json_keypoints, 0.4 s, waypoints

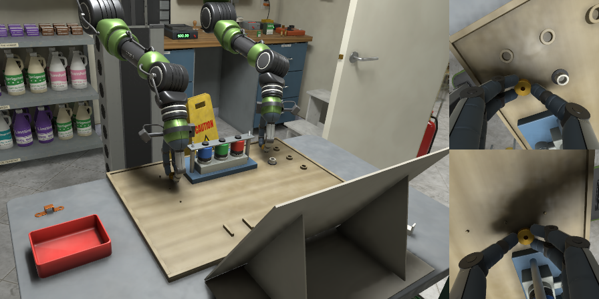R 617 -138 37, -6 1 -100, -99 13 6, 15, tips 0 -16 145, 12 17 146, -12 15 146. L 583 174 39, -1 0 -100, 87 -49 -1, 16, tips 0 17 145, 12 -16 146, -12 -16 146. Base. Camera 1354 -480 523, -74 49 -45, 52 85 7
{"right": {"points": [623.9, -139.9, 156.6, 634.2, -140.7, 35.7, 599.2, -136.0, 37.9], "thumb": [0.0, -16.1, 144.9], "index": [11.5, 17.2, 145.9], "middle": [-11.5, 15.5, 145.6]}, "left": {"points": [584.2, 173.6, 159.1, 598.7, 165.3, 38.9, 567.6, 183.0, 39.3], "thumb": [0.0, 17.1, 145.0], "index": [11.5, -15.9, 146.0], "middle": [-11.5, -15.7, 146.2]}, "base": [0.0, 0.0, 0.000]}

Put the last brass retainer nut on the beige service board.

{"right": {"points": [622.1, -139.3, 146.8, 625.6, -139.2, 26.4, 605.0, -136.4, 27.6], "thumb": [0.0, -8.3, 142.1], "index": [11.5, 11.2, 144.0], "middle": [-11.5, 10.4, 144.1]}, "left": {"points": [582.9, 173.9, 148.2, 592.0, 169.5, 28.2, 574.0, 179.8, 28.2], "thumb": [0.0, 9.5, 142.5], "index": [11.5, -8.8, 144.0], "middle": [-11.5, -8.8, 144.3]}, "base": [0.1, 0.0, 0.000]}
